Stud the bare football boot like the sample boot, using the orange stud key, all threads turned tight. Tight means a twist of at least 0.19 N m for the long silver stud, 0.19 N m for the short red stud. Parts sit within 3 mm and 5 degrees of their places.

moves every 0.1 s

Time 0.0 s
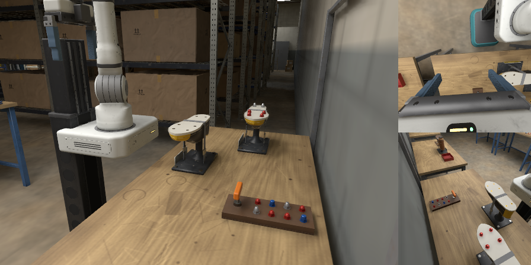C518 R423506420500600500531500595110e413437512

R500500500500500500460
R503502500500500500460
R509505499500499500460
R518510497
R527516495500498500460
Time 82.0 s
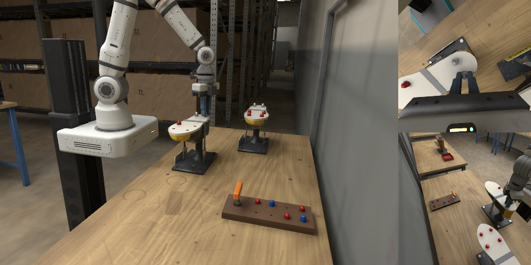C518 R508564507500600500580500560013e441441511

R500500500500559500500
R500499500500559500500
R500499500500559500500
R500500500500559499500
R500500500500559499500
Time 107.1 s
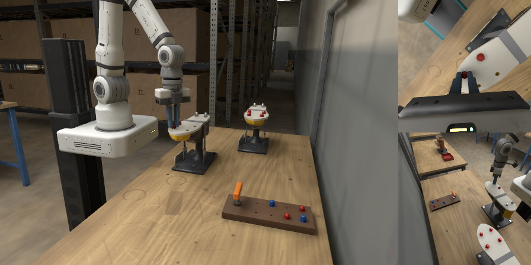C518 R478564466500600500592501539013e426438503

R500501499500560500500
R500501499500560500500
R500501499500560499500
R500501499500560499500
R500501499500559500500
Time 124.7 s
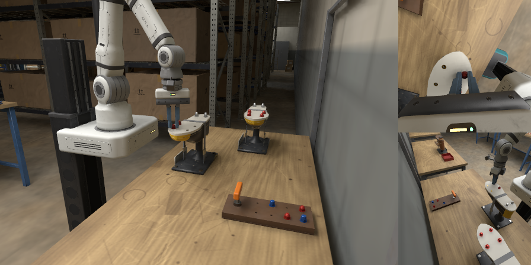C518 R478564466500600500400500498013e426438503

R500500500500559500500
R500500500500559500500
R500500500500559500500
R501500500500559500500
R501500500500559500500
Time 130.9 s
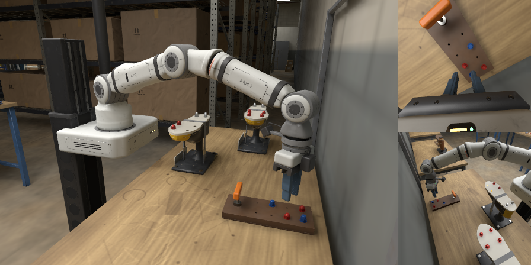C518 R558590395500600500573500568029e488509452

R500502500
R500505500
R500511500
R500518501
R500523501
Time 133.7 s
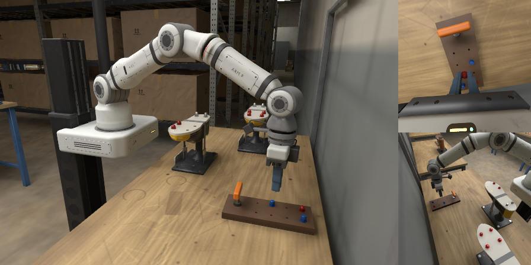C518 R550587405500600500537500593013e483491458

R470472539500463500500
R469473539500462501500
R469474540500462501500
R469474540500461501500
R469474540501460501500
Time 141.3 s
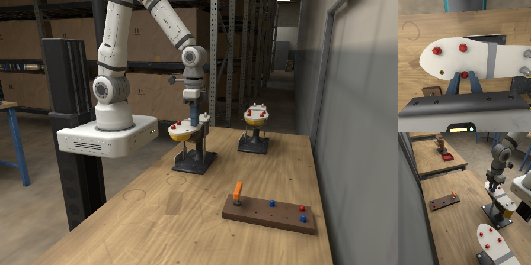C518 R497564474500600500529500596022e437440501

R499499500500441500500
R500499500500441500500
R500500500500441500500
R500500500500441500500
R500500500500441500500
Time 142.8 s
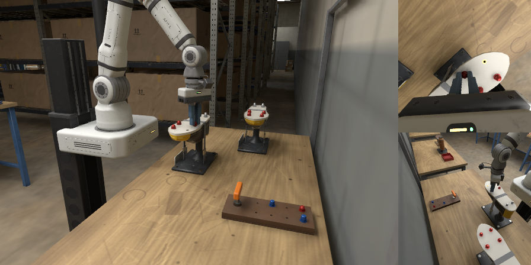C518 R497564474500600500418500443013e437440501

R500500500500546500500
R500500500500557500500
R500500500500559500500
R499500500500559500500
R499500500500559500500
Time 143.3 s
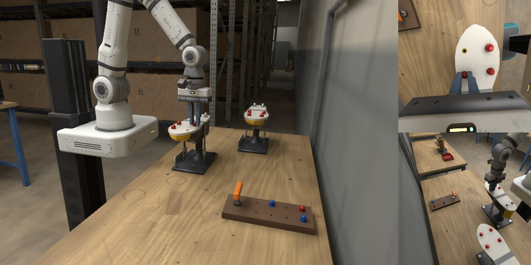C518 R497564474500600500411500546013e437440501

R499500500500559500500
R499500500500559500500
R499500500500559500500
R499500500500559500500
R499500500500559500500
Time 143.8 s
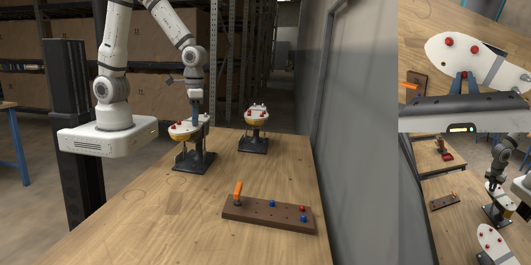C518 R497564474500600500489500599013e436440501

R499500500501559500500
R499500500501559500500
R499500500500559500500
R499500500500559500500
R499500500500559500500
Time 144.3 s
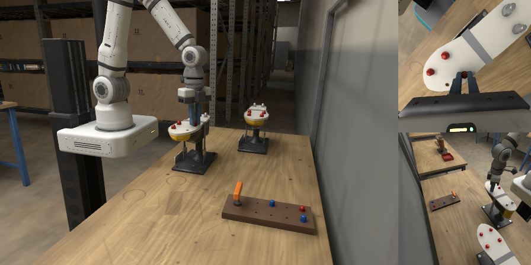C518 R497564474500600499589500546013e436440501

R499500500501559500500
R499500500501559500500
R499500500500559500500
R499500500500559500500
R499500500500559500500
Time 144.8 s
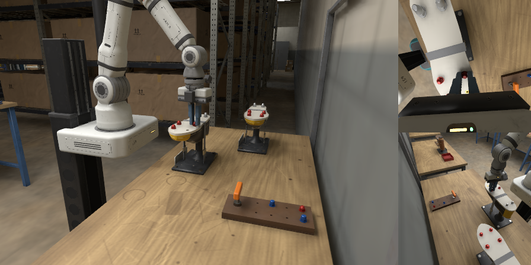C518 R497564474500600500582500442013e436440501

R500500500500559500500
R500500500500559500500
R500500500500555500500
R500500500500535500500
R500500500500513500500
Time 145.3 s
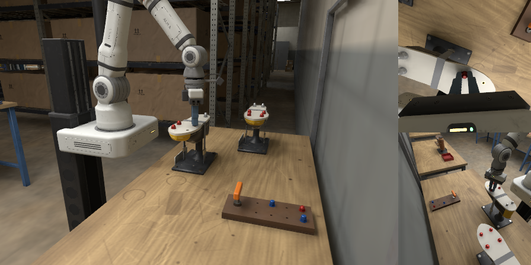C518 R497564474500600500510500401013e437440501

hold
hold
R500500500500500500510
R500500500500500500509
hold
hold
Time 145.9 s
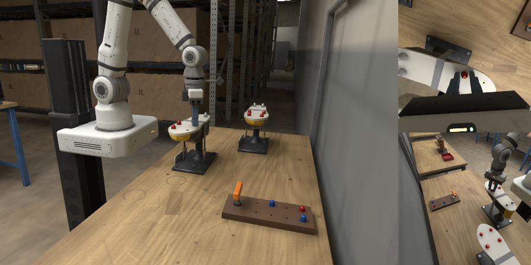C518 R497564474500600500510500401022e437440501

R500499500500496500500
R500499500500476500500
R500500500500454500500
R500500500500443500500
R500500500500441500500
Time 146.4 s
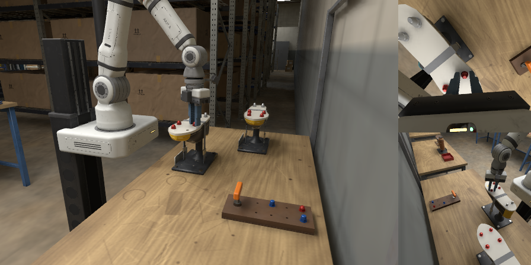C518 R497564474500600500570500428022e437440501

R499500500500441500500
R499500500500441500500
R500500500500441500500
R500500500500441500500
R500500500500441500500
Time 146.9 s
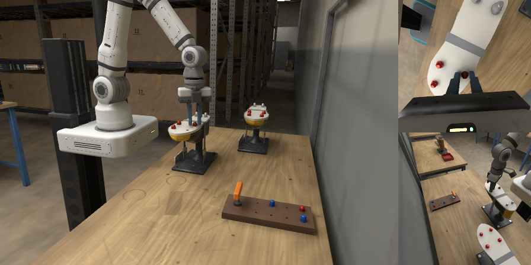C518 R497564474500600500596500529022e436440501

R500499500500441500500
R500499500500441500500
R500500500500441500500
R500500500499441500500
R500500500499441500500
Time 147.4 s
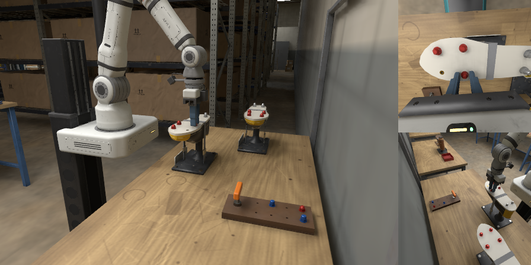C518 R497564474500600500519500598022e436440501

R500500500500441500500
R500500500500441500500
R500500500500441500500
R500500500500441500500
R500500500500441500500
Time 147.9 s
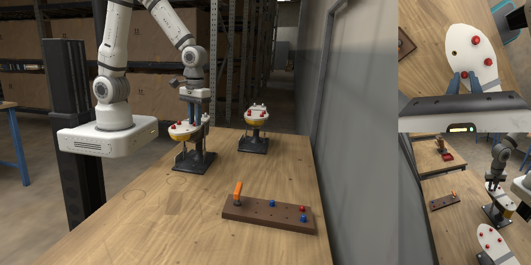C518 R497564474500600501421500562022e437440501

R500500500499441500500
R500499500499441500500
R500499500500441500500
R500500500500441500500
R500500500500445500478
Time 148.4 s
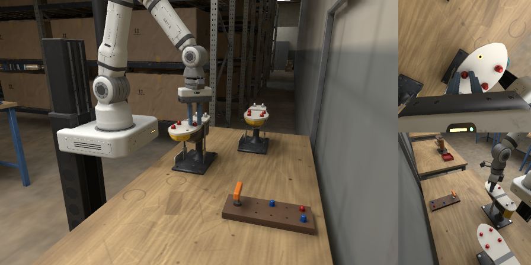C518 R497564474500600500409500459022e437440501

R500500500500466500500
R500500500500487500500
hold
hold
hold
R499500500500505500500
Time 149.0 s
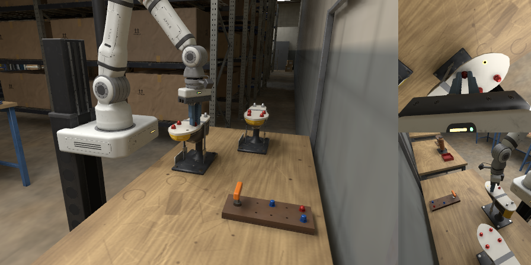C518 R497564474500600500419500441013e437440501

R499500500500525500500
R500500500500546500500
R500500500500556500500
R500500500500559500500
R499500500500559500500
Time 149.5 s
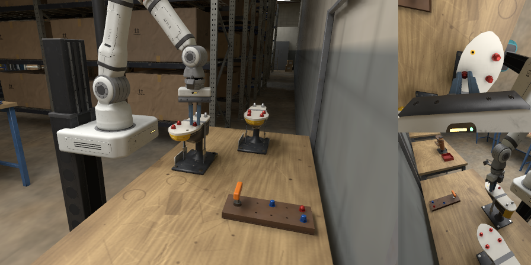C518 R497564474500600500400500504013e437440501

R499500500500559500500
R499500500500559500500
R499500500500559500500
R499500500500559500500
R499500500501559500500
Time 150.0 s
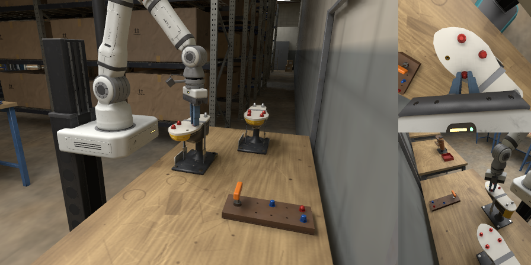C518 R497564474500600500468500595013e436440501

R499500500501559500500
R499500500500559500500
R499500500500559500500
R499500500500559500500
R499500500501559500500
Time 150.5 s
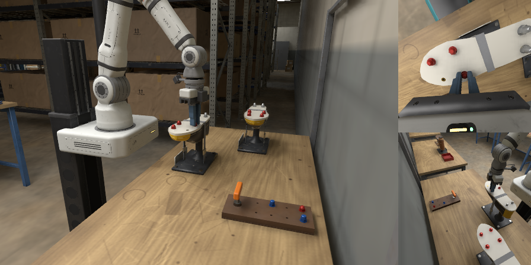C518 R497564474500600499569500572013e436440501

R499500500501559500500
R499500500500559500500
R499500500500559500500
R499500500501559500500
R499500500501559500500
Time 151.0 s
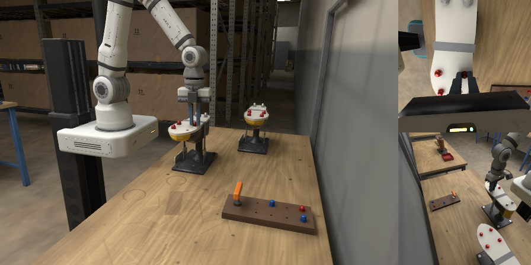C518 R497565474500600500596500472013e436440501

R499500500500559500500
R499500500500559501500
R499500500500559500500
R499500500500555500500
R499500500500535500500
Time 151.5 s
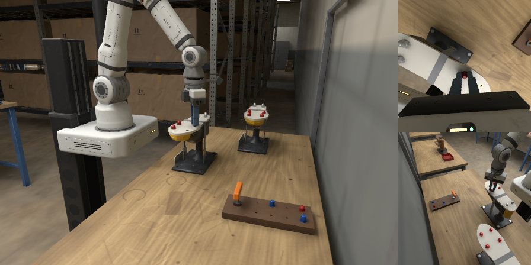C518 R497565474500600500522500402013e437440501

R499500500500513500500
hold
hold
R499500500500500500510
R499500500500500500509
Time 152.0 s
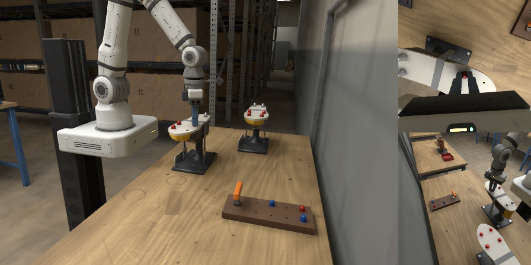C518 R497565474500600500509500400014e436440501

hold
hold
R501499500500486500500
R501499500500463501500
R500500500500447501500
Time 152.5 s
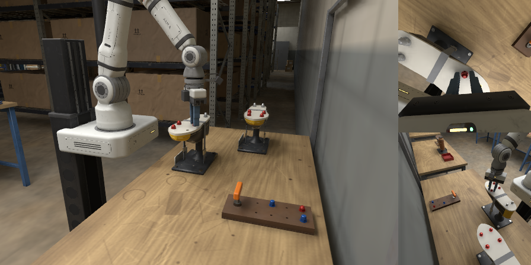C518 R497564474499600500543500410022e437440501

R500500500500442500500
R500500500500441500500
R500500500500441500500
R500500500500441500500
R500500500500441500500
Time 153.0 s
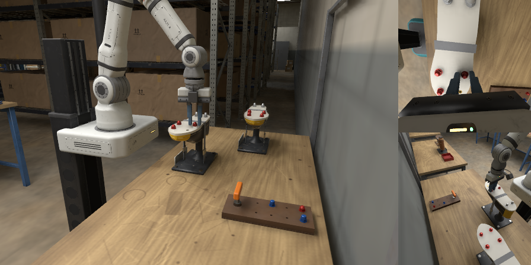C518 R497565474500600500599500486022e437440501

R500500500500441500500
R500500500500441500500
R500500500500441500500
R500499500500441500500
R500500500500441500500
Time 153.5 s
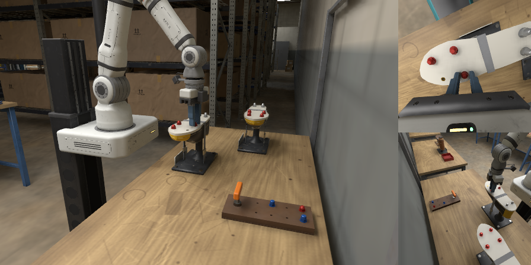C518 R497564474500600500549500587022e436440501

R500500500500441500500
R500500500500441500500
R500499500499441500500
R499500500499441500500
R499500500500441500500
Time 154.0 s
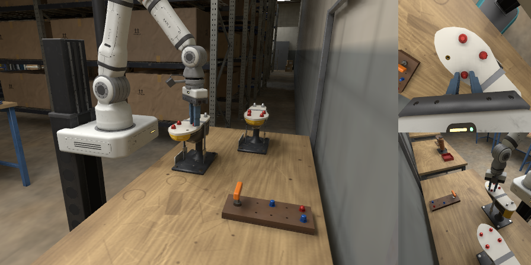C518 R497565474500600500455500589022e436440501

R500500500500441500500
R500500500500441500500
R500500500500441500500
R500500500500441500500
R500500500500441500500
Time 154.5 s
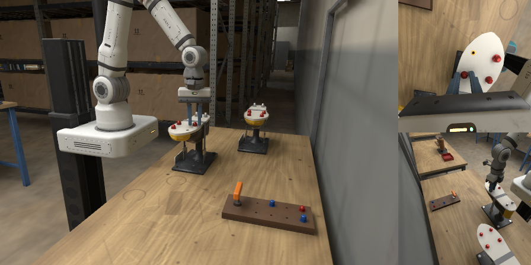C518 R497565474500600501400500501022e437440501

R500499500500441500500
R500499500500454500478
R500500500500478499500
R500500500500494499500
hold
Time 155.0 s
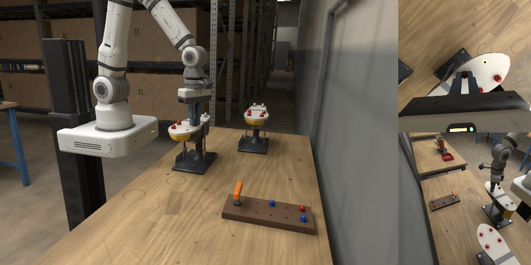C518 R497565474500600500419500441013e437440501

hold
hold
R500500499500513500500
R500500499500537500500
R500500499500553501500
R500500499500558501500
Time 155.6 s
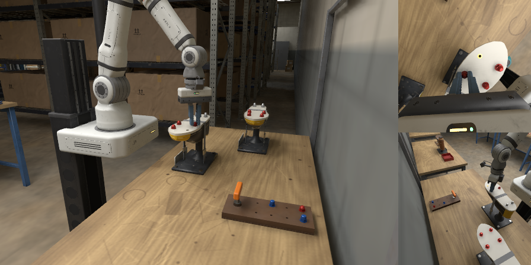C518 R497565474500600501402500483013e437440501

R500500499500559500500
R499500499500560500500
R499500499500560500500
R499500499500560501500
R499500499500559501500
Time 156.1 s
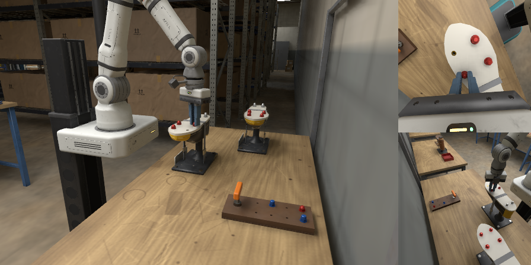C518 R497565474501600500439500579013e437440501

R499500500500559500500
R499500500500560500500
R499500500500560501500
R499500500500559501500
R499500500500559500500
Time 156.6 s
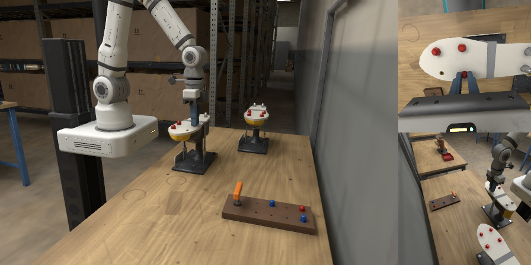C518 R497565474500600500542500591013e437440501

R499500500500559500500
R499500500501559500500
R499500500501559500500
R499500500500559500500
R499500500500559500500
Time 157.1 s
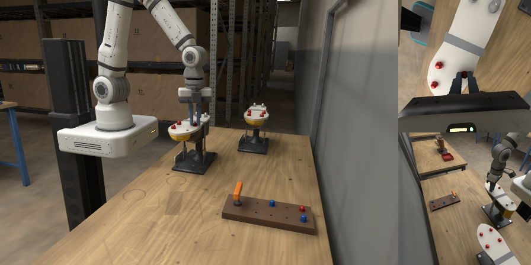C518 R497565474500600500600500504013e437440501

R499500500500559500500
R499500500500559500500
R500500500500559500500
R500500500500559500500
R500500500500559500500
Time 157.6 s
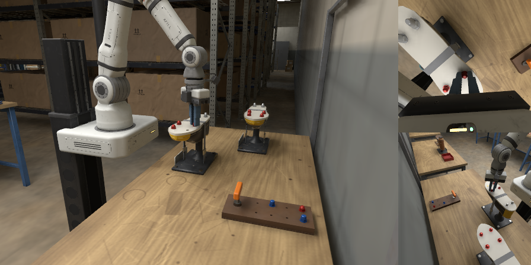C518 R497565474500600500550500413013e437440501

R500500500500546500500
R500500500500523500500
hold
hold
R500500500500500500510
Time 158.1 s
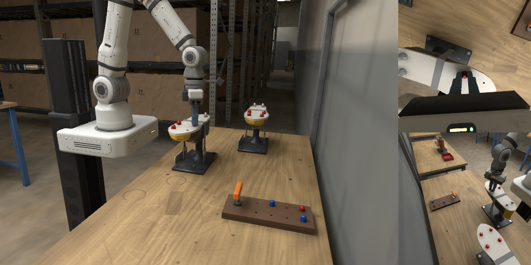C518 R497565474500600500510500401013e437440501

R500500500500500500509
hold
hold
R500499500
R500496500
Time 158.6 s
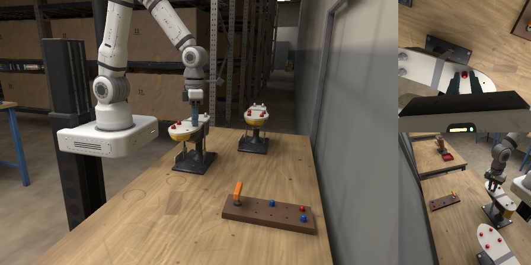C518 R497565474500600500510500401022e437440501

R500491500
R500486500
R501482498500499500507
R509483491500494500500
R519487482500488500500
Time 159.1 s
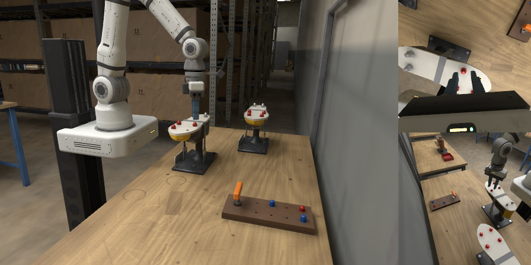C518 R498557472500600500514500401029e433439502

R531495471500482500500
R538502464500477500500
R542509460500472500500
R543513459500469500500
R543516459500466500500
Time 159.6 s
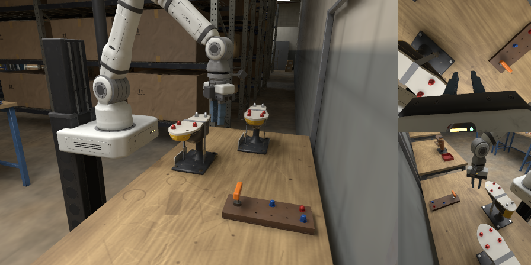C518 R518559454499600500555501417029e452447491

R543519459500464499500
R542520460500462499500
R541521460499460499500
R542521461499460499500
R542521461500460499500
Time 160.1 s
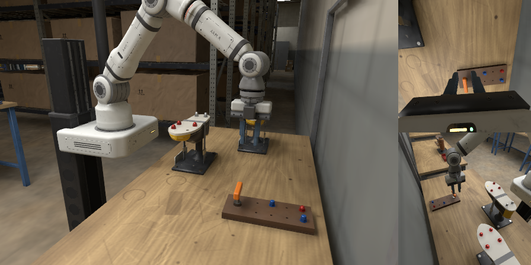C518 R541570432499600500596501473029e472465475

R542521460500461499500
R542521460499462499500
R541520462499466500500
R539520464499469500500
R533520468500473499500
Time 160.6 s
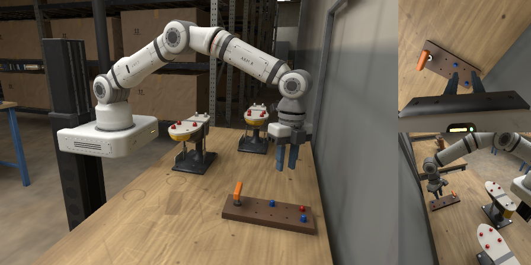C518 R563581412499600500593501538029e489495462

R527520474500476499500
R519519482499479499500
R511517490499482499500
R505510496499489499500
R502504499500495500500
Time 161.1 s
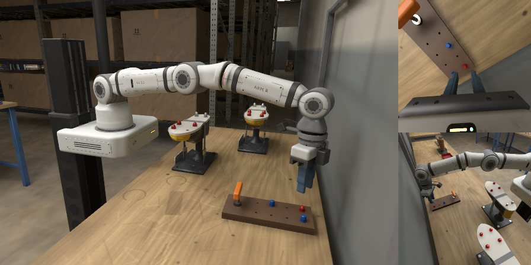C518 R571590403500600500574500567029e495522456

R501500500500499500500
hold
hold
hold
R500504500
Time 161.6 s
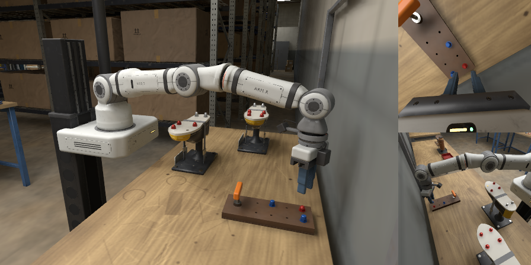C518 R571590403500600500573500568029e495523456

R500508500
R500516500
R500521500
R500524500
R500523500
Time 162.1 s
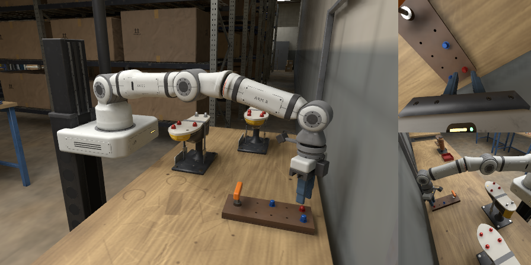C518 R571599403500600500573500568029e496528456

R500518500
R500512500
hold
R500501500
R500500500500500500471
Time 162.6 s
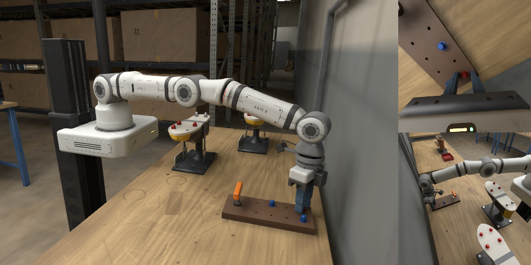C518 R572604403500600500573500568029e496532456

hold
hold
hold
hold
hold
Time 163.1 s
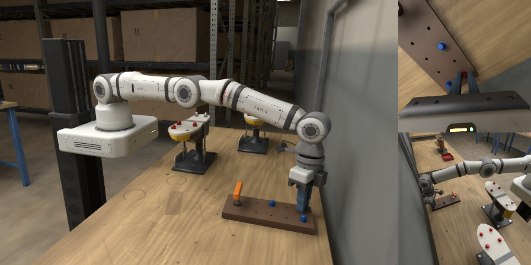C518 R571605403500600500573500568013e496532456

hold
hold
R500494500
R500489500
R499482500
R498478501500498500500
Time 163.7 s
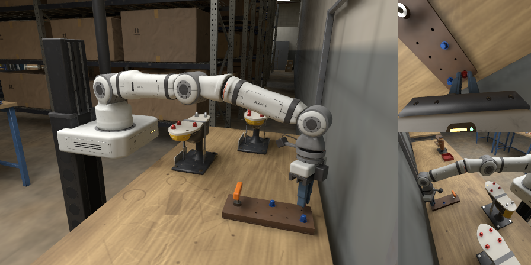C518 R571599403500600500573500568013e496529456

R492476506500487500500
R485475512500475500500
R475473519500469500500
R466472524500467500500
R460472529500465500500
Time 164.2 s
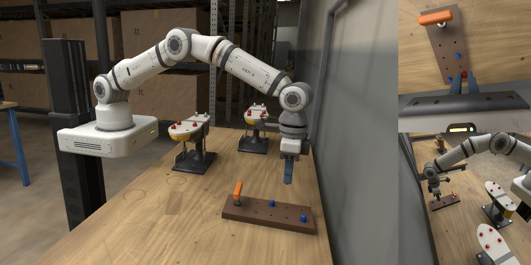C518 R560585412501600500532500595013e489497460

R456472532500463501500
R455473533500461501500
R455472532500461501500
R455472532500461501500
R455472533501460501500
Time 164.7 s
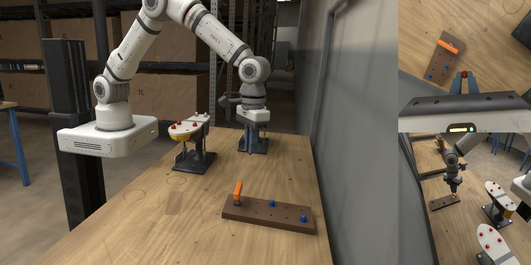C518 R536570429501600499461501592013e471466473

R455473533501459501500
R454473532500460501500
R454473532500460501500
R454475533500460501500
R454479534501460501500
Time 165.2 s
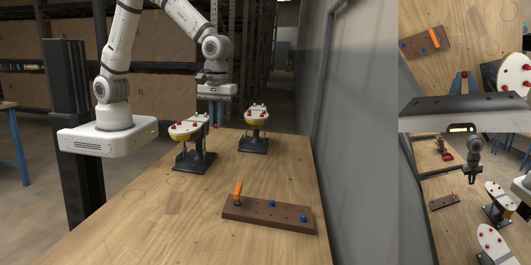C518 R514558444501600499412502548013e449447488

R453483535501460501500
R455490532500461501500
R460497528500462501500
R470504521500463502500
R483510512500463501500
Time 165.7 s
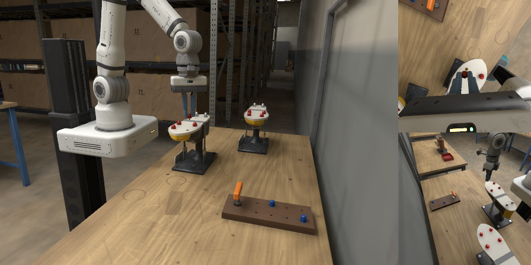C518 R491554461500600500404500472013e430439501

R493510505501472501500
R498505501501486500500
R500501500500496500500
hold
hold
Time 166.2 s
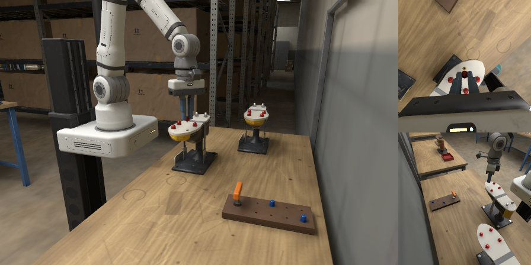C518 R490556461500600500411500454013e430439501

R501506500
R500512500
R500515500
R501514500
R500511501
